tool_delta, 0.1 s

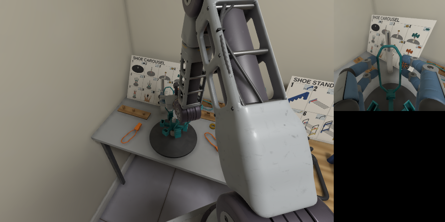R 12 512 638, -26 41 87, 96 2 28, 54, tips 18 -35 146, 18 35 146, -18 36 146, -18 -35 146. Base. Head -19 44. Camera 698, 0 69 72, 100 0 0

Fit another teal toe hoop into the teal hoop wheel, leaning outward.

R500512499486501506485t500504499i500495499m500495499r500504499 B500500500
